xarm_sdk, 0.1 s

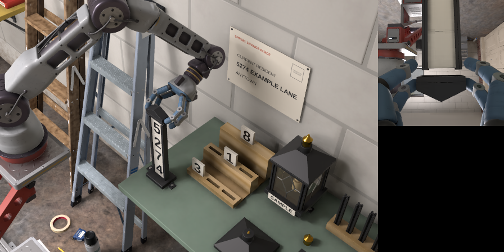R 558 -311 293, -88 2 -47, -2 -100 0, 71, tips 18 -44 147, 18 44 147, -18 44 146, -18 -44 147. Camera -203 -1189 1373, 51 50 -70, 70 -71 0
arm.set_servo_cartesian([557.8, -311.5, 292.8, -179.5, 61.8, -0.7])
arm.set_gripper_position(480)
arm.move_thumb(18.2, -43.6, 146.6)
arm.move_index(18.4, 43.6, 146.7)
arm.move_middle(-18.4, 44.0, 146.3)
arm.move_ring(-18.4, -44.3, 146.8)

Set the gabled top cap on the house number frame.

arm.set_servo_cartesian([557.1, -312.2, 291.7, -179.4, 61.7, -0.5])
arm.set_gripper_position(483)
arm.move_thumb(18.2, -44.2, 146.5)
arm.move_index(18.4, 43.9, 146.7)
arm.move_middle(-18.4, 35.5, 145.7)
arm.move_ring(-18.4, -35.1, 146.3)
